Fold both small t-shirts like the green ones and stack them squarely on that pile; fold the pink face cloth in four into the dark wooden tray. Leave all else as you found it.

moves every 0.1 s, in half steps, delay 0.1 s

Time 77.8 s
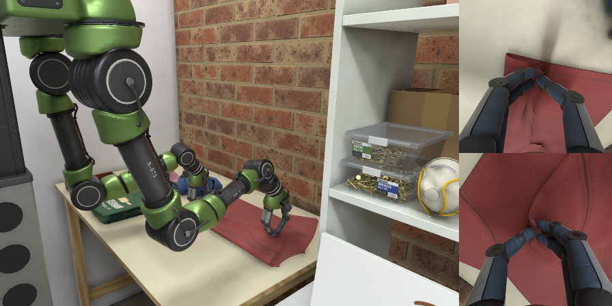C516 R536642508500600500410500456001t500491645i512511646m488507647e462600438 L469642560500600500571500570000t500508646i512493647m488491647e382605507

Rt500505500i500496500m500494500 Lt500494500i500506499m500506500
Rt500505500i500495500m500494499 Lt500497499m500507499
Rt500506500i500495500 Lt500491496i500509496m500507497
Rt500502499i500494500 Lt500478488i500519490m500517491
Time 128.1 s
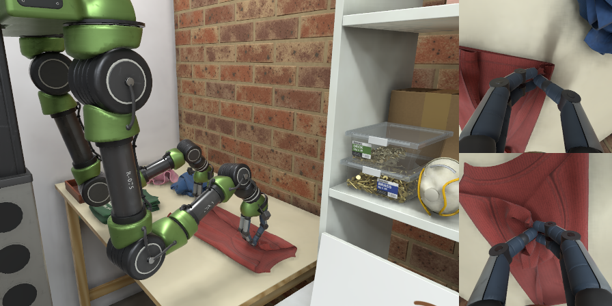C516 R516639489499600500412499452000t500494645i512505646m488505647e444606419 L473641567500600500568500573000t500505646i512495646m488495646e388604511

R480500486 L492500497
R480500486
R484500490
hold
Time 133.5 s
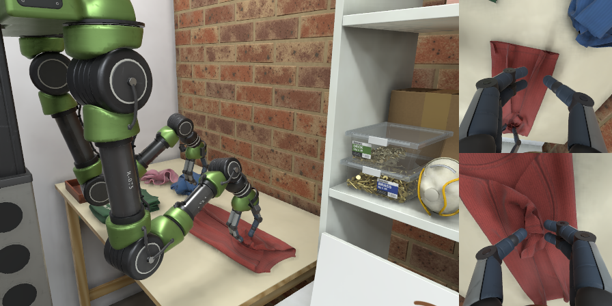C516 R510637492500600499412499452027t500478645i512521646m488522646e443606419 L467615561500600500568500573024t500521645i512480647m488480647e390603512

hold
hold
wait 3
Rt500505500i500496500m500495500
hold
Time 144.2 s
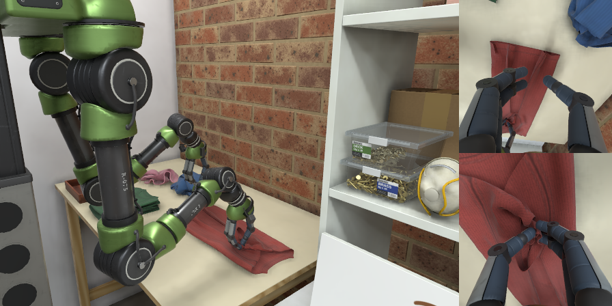C516 R506642489500600500412500452000t500492646i512509647m488509647e439606414 L467615561500600500568500573024t500521645i512480647m488480647e390603512

Rt500502499i500493499m500492499
Rt500505498i500496498m500496498
Rt500517492i500487494m500487494
Rt500528484i500479489m500479488
Rt500535476i500473484m500472483
hold
Rm500473484
hold
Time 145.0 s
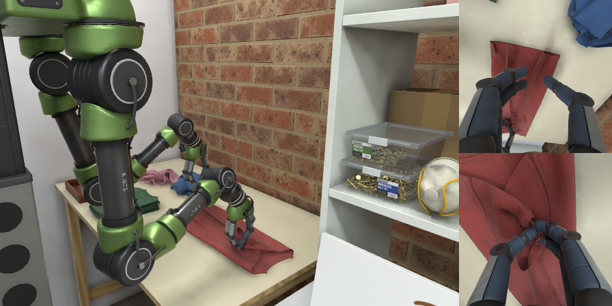C516 R506642489500600500412500452000t500494646i512506647m488506647e439606414 L467615561500600500568500573024t500521645i512480647m488480647e390603512

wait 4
R496492494502502501500
R495484492502504501500
R493476489500506500500
R493474489501506498500
R495480492
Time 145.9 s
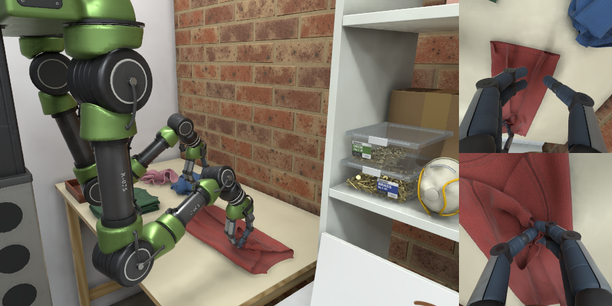C516 R505641488500600500412500453000t500494646i512506647m488506647e439606413 L467615561500600500568500573024t500521645i512480647m488480647e390603512

R496490494500504500500
R499496497500502500500
hold
hold
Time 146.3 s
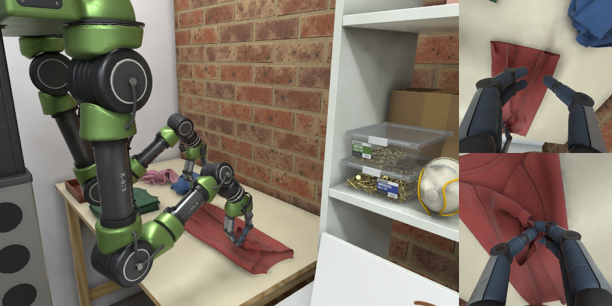C516 R505638487500600500410500456000t500494646i512506647m488506647e438606413 L467615561500600500568500573024t500521645i512480647m488480647e390603512

R498498499
hold
Rt500532478i500474485m500474485
R496500499t500521486i500484491m500483490
R495502496t500500496i500502497m500502497
R493502495t500484499i500515499m500516499
R493502495t500481500i500518500m500518500
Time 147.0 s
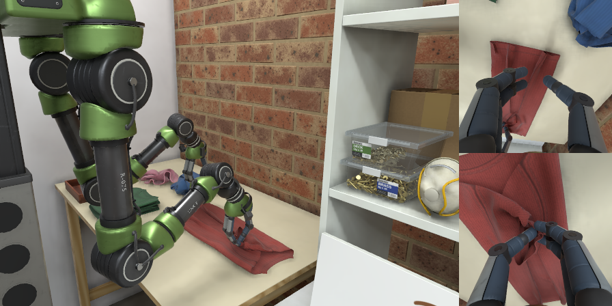C516 R504638487500600500410500456000t500493644i512507646m488507646e438606413 L467615561500600500568500573024t500521645i512480647m488480647e390603512

R493502495t500480501i500518501m500518501
R493502495t500491501i500508501m500508501
R493502495t500498500m500502500
R491502495
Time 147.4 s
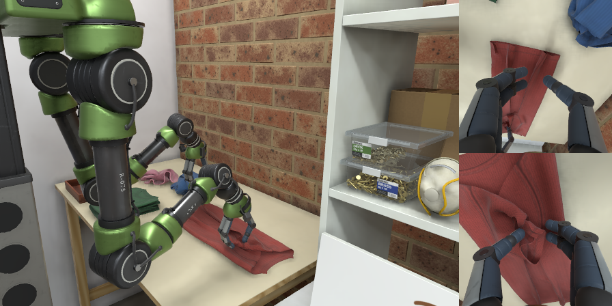C516 R503639487500600500410500456033t500474645i512524646m488524647e438606412 L467615561500600500568500573024t500521645i512480647m488480647e390603512

R491502495t500508498i500494499m500493499
R491502495t500501500i500499500m500499500
R493502495t500505499i500496499m500496499
R493502495t500497501i500502500m500502500
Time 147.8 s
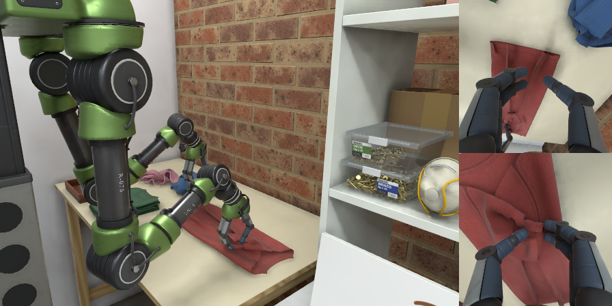C516 R502639486500600500410500456026t500478644i512521646m488521646e437606411 L467615561500600500568500573024t500521645i512480647m488480647e390603512

hold
Ri500502501
hold
hold
R487500489
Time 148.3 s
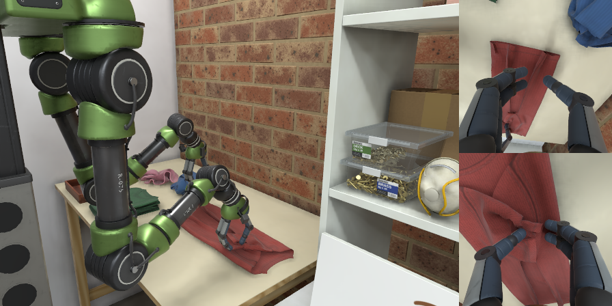C516 R502639486500600500410500456029t500476645i512523647m488522646e436605410 L467615561500600500568500573024t500521645i512480647m488480647e390603512

R476500478
R467500469
R464496465
R466484464
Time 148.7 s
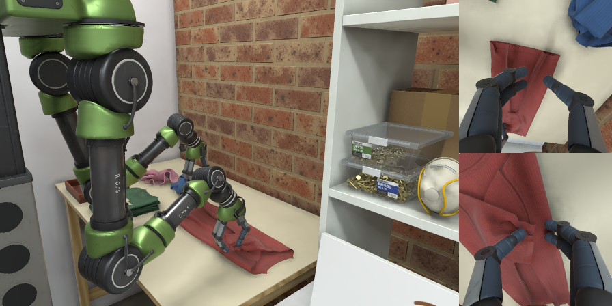C516 R498640482500600500410500456030t500476645i512523647m488522646e434605407 L467615561500600500568500573024t500521645i512480647m488480647e390603512

R471470468497498501500
R478448473
R484430479
R492422486500500500500
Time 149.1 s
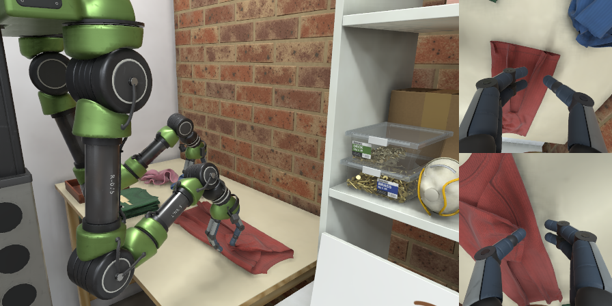C516 R494634477500600500411500455030t500476645i512523647m488522646e431604402 L467615561500600500568500573024t500521645i512480647m488480647e390603512

R497424490
R500430494
R500438494
R501444496
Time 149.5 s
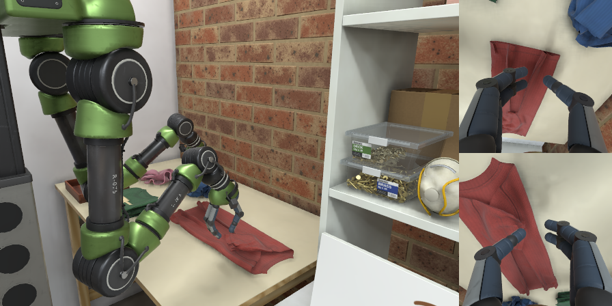C516 R493623476500600500411500455030t500476645i512523647m488522646e433605405 L467615561500600500568500573024t500521645i512480647m488480647e390603512

R501454496
R501468496
hold
hold
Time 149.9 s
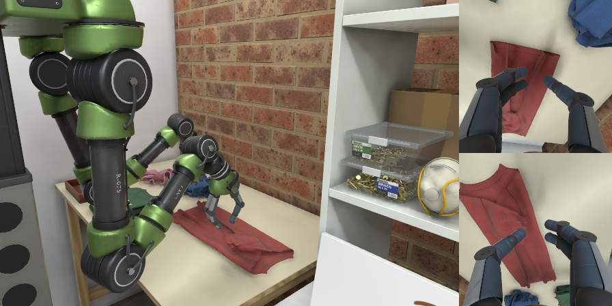C516 R494615475500600500411500455030t500476645i512523647m488522646e435605408 L467615561500600500568500573024t500521645i512480647m488480647e390603512

R498498499
hold
hold
B497498503
B488492512
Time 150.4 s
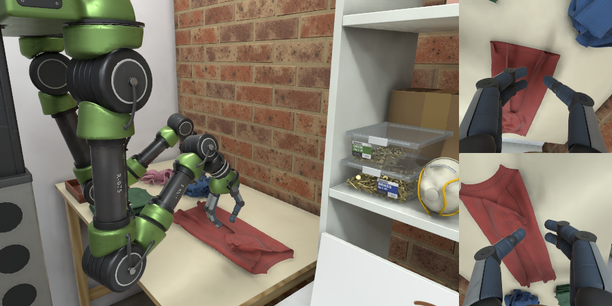C516 R494615475500600500411500455030t500476645i512523647m488522646e435605409 L467615561500600500568500574024t500521645i512480647m488480647e390603512

B475484524
B464476534
B457471541
B453468545
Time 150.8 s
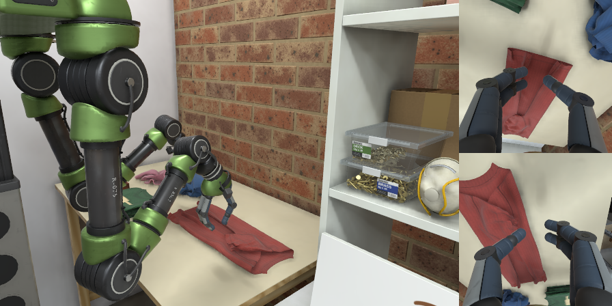C516 R487615471500600499415500448030t500476645i512523647m488522646e434605401 L453615554500600500562500579024t500521645i512480647m488480647e382603501

B454469544
B460473539
B470479531
B481486520
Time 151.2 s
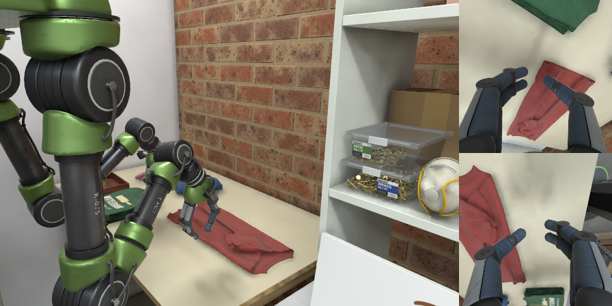C516 R477615459500600500422500438030t500476645i512523647m488522646e433605384 L433614537500600500551500586024t500521645i512480647m488480647e369603477

hold
hold
hold
hold
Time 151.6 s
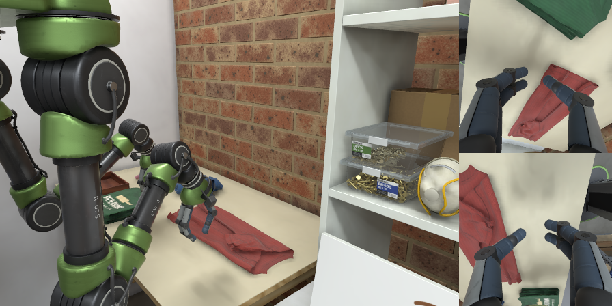C516 R476615458500600500423500436030t500476645i512523647m488522646e434605380 L430615535500600500549500587024t500521645i512480647m488480647e366603470

hold
hold
hold
hold
